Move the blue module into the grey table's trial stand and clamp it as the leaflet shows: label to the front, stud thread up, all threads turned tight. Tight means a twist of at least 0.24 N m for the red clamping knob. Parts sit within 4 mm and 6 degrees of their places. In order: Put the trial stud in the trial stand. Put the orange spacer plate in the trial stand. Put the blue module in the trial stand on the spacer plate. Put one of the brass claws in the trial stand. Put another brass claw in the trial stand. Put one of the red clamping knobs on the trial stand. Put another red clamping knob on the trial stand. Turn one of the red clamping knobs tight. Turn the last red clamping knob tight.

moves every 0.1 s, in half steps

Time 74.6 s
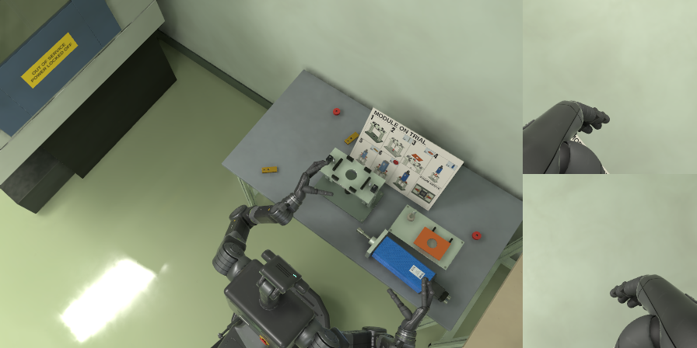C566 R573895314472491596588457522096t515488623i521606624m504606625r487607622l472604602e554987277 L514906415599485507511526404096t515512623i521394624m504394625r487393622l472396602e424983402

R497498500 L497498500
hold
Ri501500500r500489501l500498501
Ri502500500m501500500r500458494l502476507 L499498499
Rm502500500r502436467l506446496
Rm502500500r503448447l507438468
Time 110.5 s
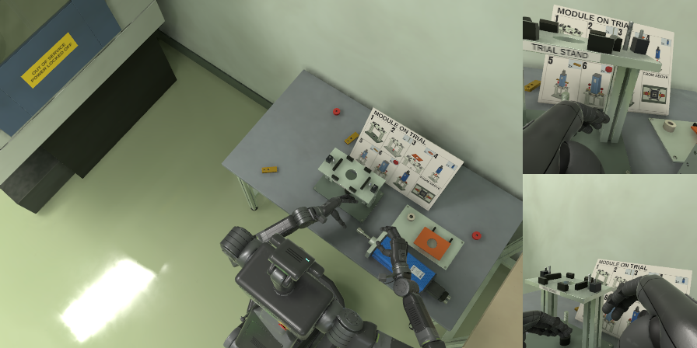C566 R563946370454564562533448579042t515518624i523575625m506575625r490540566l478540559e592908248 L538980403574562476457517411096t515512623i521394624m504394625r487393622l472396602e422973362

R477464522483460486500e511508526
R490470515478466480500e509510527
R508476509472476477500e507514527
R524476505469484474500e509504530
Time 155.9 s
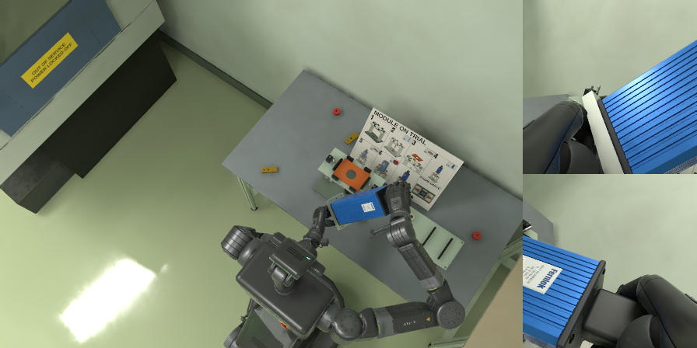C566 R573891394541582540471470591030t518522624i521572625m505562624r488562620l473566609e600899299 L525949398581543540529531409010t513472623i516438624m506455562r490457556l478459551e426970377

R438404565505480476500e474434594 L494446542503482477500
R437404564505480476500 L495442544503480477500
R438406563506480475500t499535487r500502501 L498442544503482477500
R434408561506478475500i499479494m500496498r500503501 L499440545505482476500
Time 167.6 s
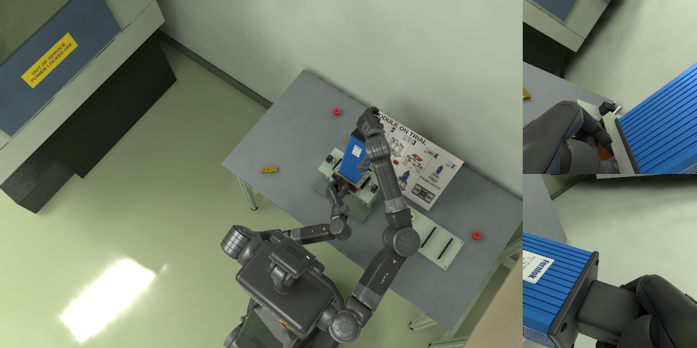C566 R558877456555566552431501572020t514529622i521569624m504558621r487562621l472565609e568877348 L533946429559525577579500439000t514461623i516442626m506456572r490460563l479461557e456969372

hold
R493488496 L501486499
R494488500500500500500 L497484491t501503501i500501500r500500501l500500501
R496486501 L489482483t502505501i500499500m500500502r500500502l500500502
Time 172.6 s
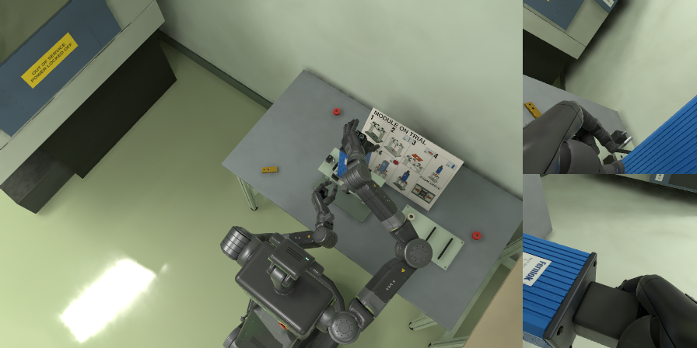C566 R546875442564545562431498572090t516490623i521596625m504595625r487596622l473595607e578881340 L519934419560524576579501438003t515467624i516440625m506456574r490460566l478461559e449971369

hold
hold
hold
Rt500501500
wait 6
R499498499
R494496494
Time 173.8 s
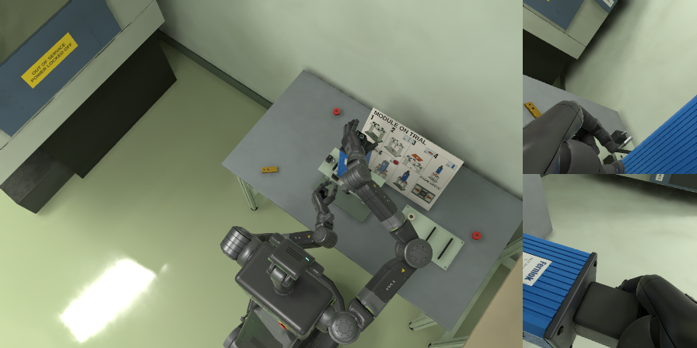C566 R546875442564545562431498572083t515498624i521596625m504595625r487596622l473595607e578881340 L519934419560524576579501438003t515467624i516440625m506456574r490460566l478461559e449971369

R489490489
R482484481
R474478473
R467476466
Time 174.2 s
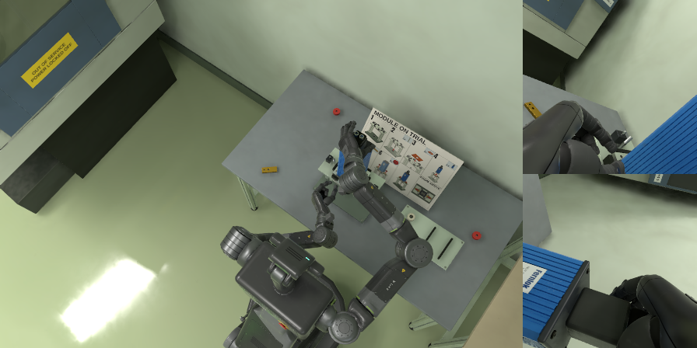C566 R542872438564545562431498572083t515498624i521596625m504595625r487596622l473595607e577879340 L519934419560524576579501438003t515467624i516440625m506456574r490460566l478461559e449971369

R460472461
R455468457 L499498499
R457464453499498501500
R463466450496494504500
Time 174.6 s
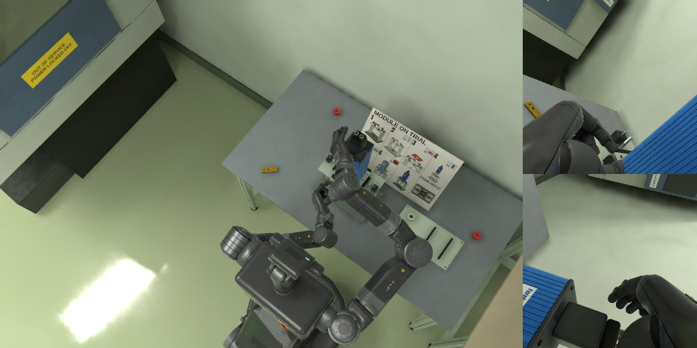C566 R534867430563545563430498572083t515498624i521596625m504595625r487596622l473595607e576875340 L519934419560524576579501438003t515467624i516440625m506456574r490460566l478461559e449971369

R475470449489490508500
R491476450483486511500
R504480452477482514500
R512482452474478517500
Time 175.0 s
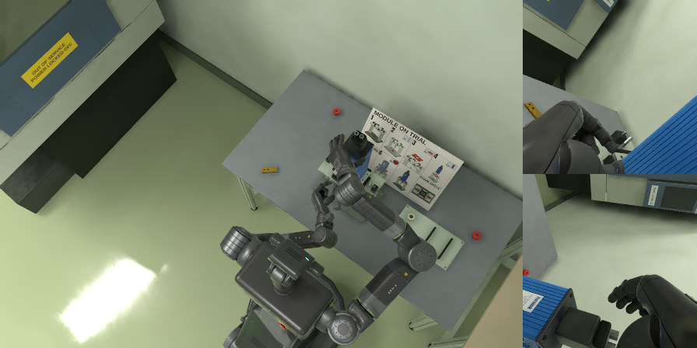C566 R532863421553557563423501564083t515498624i521596625m504595625r487596622l473595607e578872337 L519934419560524576579501438003t515467624i516440625m506456574r490460566l478461559e449971370

R514480451473476518500
R515482452473478518500
R513482454473478518500e513492482
R512484455473478518500
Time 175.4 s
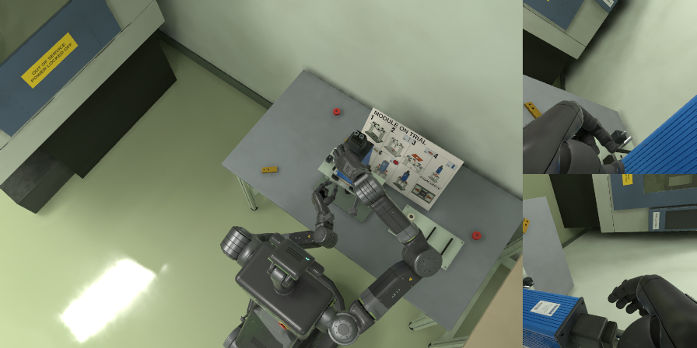C566 R535860412536573558414501551083t515498624i521596625m504595625r487596622l473595607e581872333 L519934419560524576579501438003t515467624i516440625m506456574r490460566l478461559e449971369

R512482455473476518500
R513484454471476519500
R513484454473476518500
R512484458474478517500
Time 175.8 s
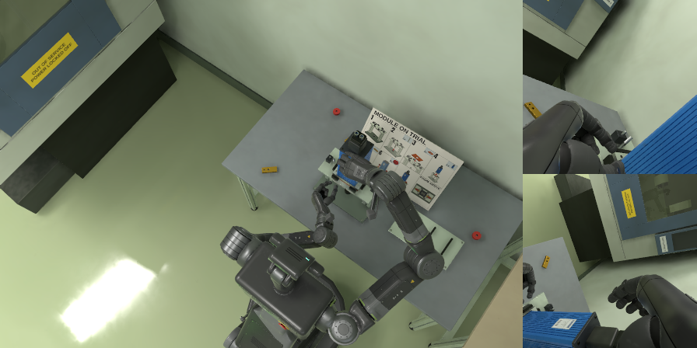C566 R536858403517586548407498537083t515498624i521596625m504595625r487596622l473595607e582871332 L519934419560524576579501438003t515467624i516440625m506456574r490460566l478461559e449971369

R509488466480482514500
R506490475484488510500
R502494484491492506500
hold
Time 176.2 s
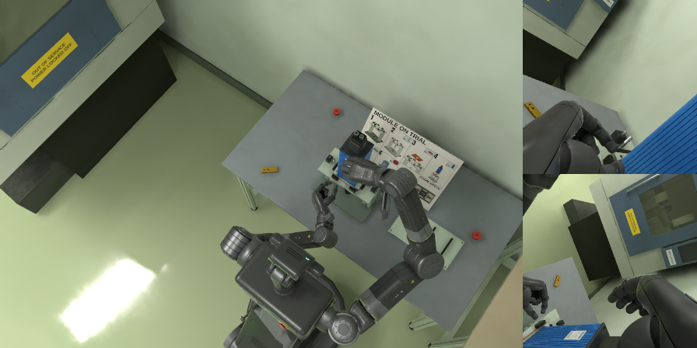C566 R537856398508591541405495529083t515498624i521596625m504595625r487596622l473595607e582871332 L519934419560524576579501438003t515467624i516440625m506456574r490460566l478461559e449971369

R497498497497500500500
hold
hold
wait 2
R499500499
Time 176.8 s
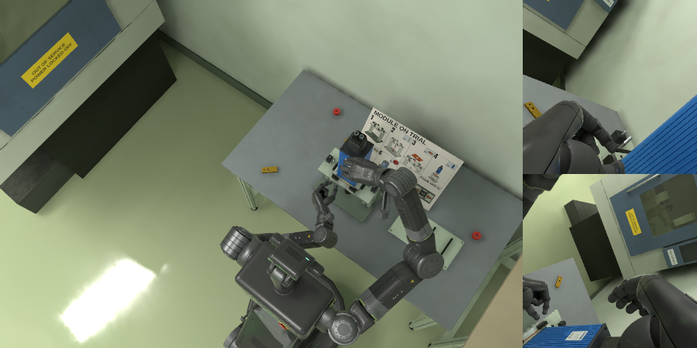C566 R537857398508591540405495530083t515498624i521596625m504595625r487596622l473595607e582871332 L519934419560524576579501438003t515467624i516440625m506456574r490460566l478461559e449971369

R499504499
hold
hold
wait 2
Rt500499500i501501500m500501500
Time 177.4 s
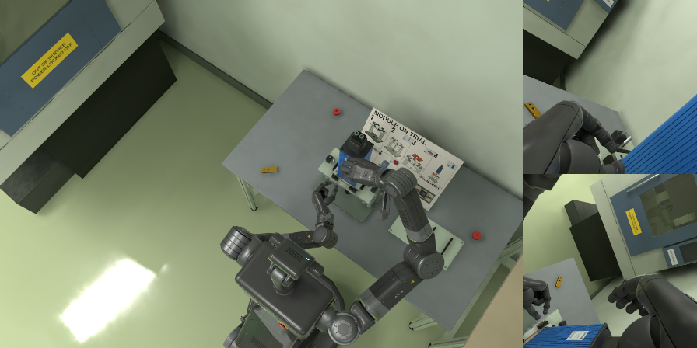C566 R537857398508591540405495530083t515498624i521596625m504595625r487596622l473595607e582871332 L519934419560524576579501438003t515467624i516440625m506456574r490460566l478461559e449971369

Rt500496500i501505500m500503500r500484498l499498501
Rt500493499i502506500m501507500r501457484l503470501
Rt500492499i502507499m502509500r502447460l506446482
Rt500494499i502505499m502508500r503463452l506450458
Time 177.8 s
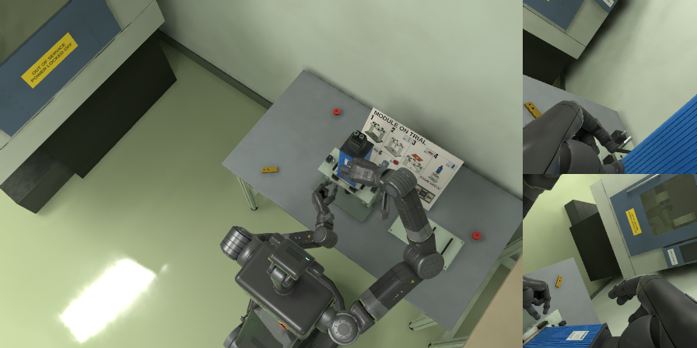C566 R538857398508591540405495530096t515490623i523603625m506603625r489546595l478551601e582871332 L519934419560524576579501438003t515467624i516440625m506456574r490460566l478461559e449971369

Rr502485464l502474454
Rl500497472
Rl500503491
Rr500500495l501501496
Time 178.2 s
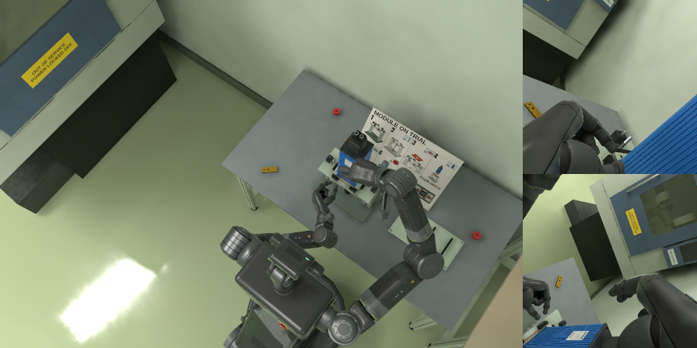C566 R538857398508591540405495530096t515488623i524606624m506606625r490539570l478539563e582871332 L519934419560524576579501438003t515467624i516440625m506456574r490460566l478461559e449971369

Rl501500497 B501505503
B503515510
B506527518
R487500510 B508538526
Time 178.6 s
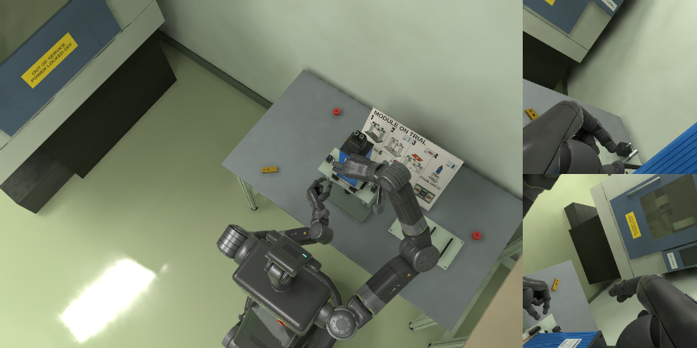C566 R531857404506591541404495527096t515488623i524606624m506606625r490540566l479539560e578871339 L511934425557524578581501441003t515467624i516440625m506456574r490460566l478461559e444971373

B509549532
B510557538
B511563542
B512566545
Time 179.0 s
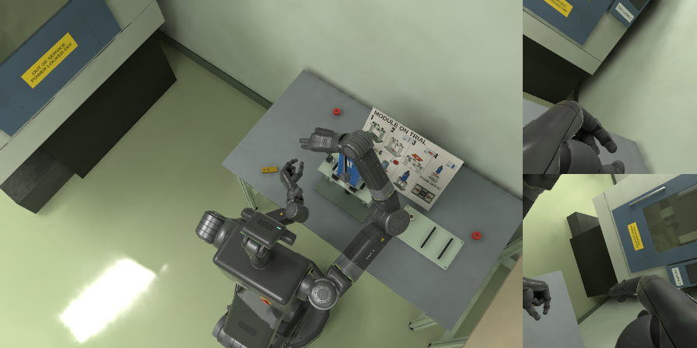C566 R503857429502591541401495516096t515488623i524606624m506606625r490540566l479539560e560871366 L482934447548524584587501450003t515467624i516440625m506456574r490460566l478461559e423971386

B512568545
B512567545
B511564542
B510558539
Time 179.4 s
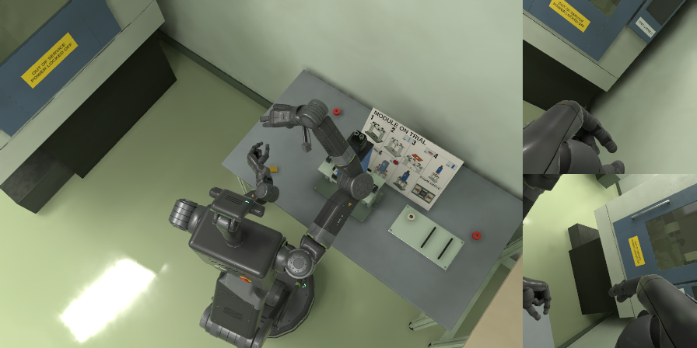C566 R470858452497591541400495504096t515488623i524606624m506606625r490540566l479539560e535871397 L447934467538524589592501461003t515467624i516440625m506456574r490460566l478461559e396971400

B509551534
B507541528
B506530520
B504518512
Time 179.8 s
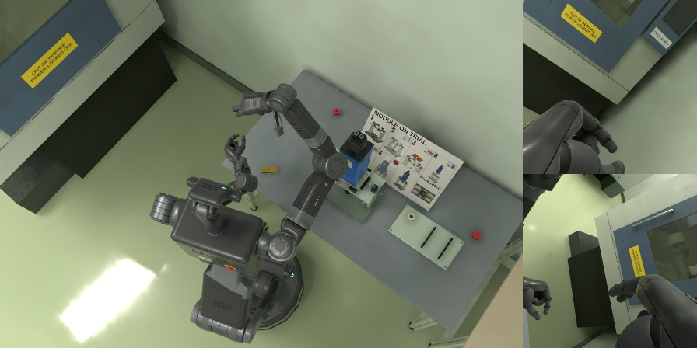C566 R449857463494591541400496496096t515488623i524606624m506606625r490540566l479539560e516871415 L425934477531524592595501468003t515467624i516440625m506456574r490460566l478461559e377971406

B502508506
B504507506
B510515512
B517527520
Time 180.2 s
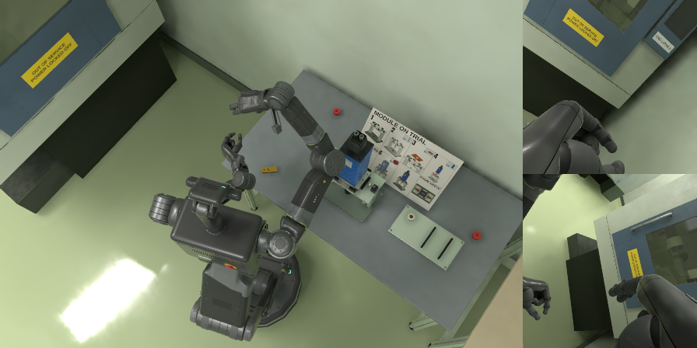C566 R446857466492591541400494494096t515488623i524606624m506606625r490540566l479539560e511871420 L421933479528524593596502471003t515467624i516440625m506456574r490460566l478461559e373971409

B522537528
B526546535
B530553540
B533557543
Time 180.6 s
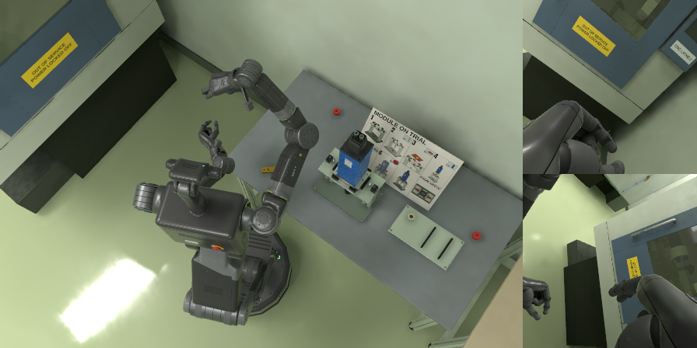C566 R418857486489591540401495484096t515488623i524606624m506606625r490540566l479539560e491871444 L392934497519524595598501480003t515467624i516440625m506456574r490460566l478461559e354971419

B535560546
B535561547
B533558545
B531555542
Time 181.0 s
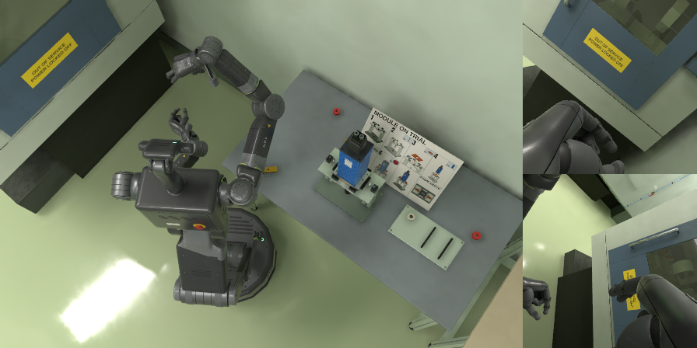C566 R383858507484591538404495471096t515488623i524606624m506606625r490540566l479539560e462871474 L356934514506525597600501493003t515467624i516440625m506456574r490460566l478461559e329971432

B528549537
B524542532
B519532525
B514522518
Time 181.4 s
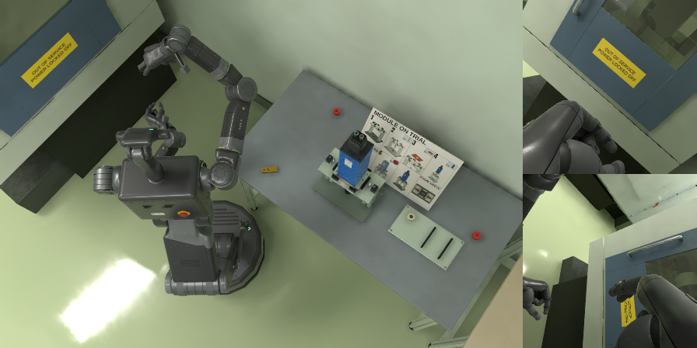C566 R358857517481591536407496463096t515488623i524606624m506606625r490540566l479539560e438871492 L331934521498524597600501502003t515467624i516440625m506456574r490460566l478461559e310971438

B508512509
hold
hold
hold
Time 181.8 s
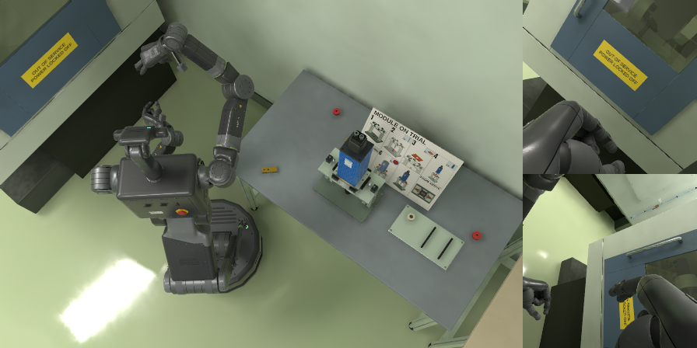C566 R357857517480591536408495462096t515488623i524606624m506606625r490540566l479539560e433871496 L329934522497524597600501503003t515467624i516440625m506456574r490460566l478461559e306971439

hold
hold
R501506501500506500500t500503501i500493501m500497500
R510512499499512501500t500508501i500488501m500491500 L499498499
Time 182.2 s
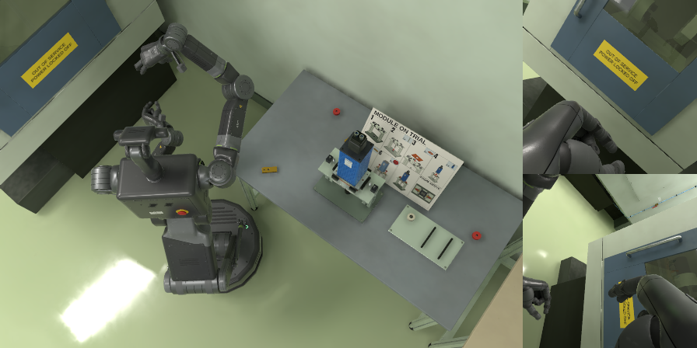C566 R356858518481591537407495464096t515489623i524601625m506605625r490540566l479539560e433872496 L328934522497524597600501503003t515467624i516440625m506456574r490460566l478461559e306971439

R523522500496522501500t500512501i500486501m500488500
R530530502494530503500t500511501i500488500m500488500
R535538505494538503500t500511500i500488500m500488500
R538542505494540503500t500511500i500489500m500488500
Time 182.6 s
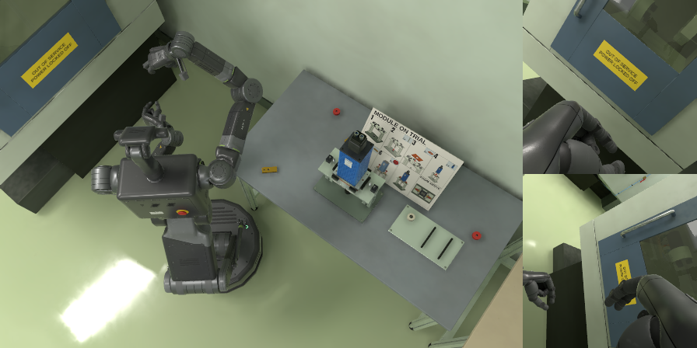C566 R363864519487592537402493484069t515504625i524585625m506589625r490540566l479539560e441876495 L329934522497524597600501503003t515467624i516440625m506456574r490460566l478461559e306971439

R538544505494542503500t500511500i500494500m500488500
R538542505494542503500t500511500i500495500m500494500
R538542505494542503500t500503500i500496500m500495500
R538542505494540503500t500503500i500497500m500496500
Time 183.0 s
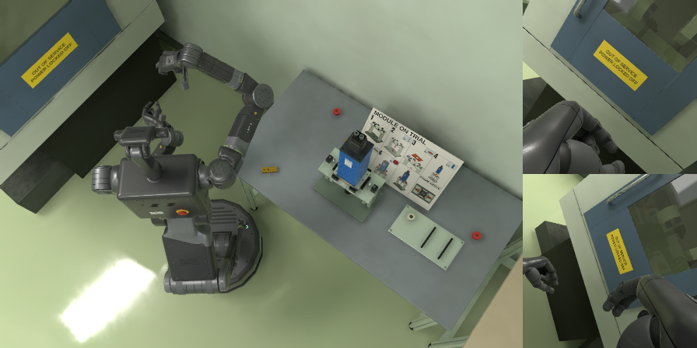C566 R371873520495593536401490512050t515514625i524578626m506580625r490540566l479539560e451881492 L329934522497524597600501503003t515467624i516440625m506456574r490460566l478461559e306971439

R538542505494540503500t500499500i500499500m500499500
R540542506494542503500t501510499i500495499m500496499r500501499l500500499
R537542506493542504500t500501500i500499500m500499500r500501500
R537542506493542504500t500506499i500497499m500496499
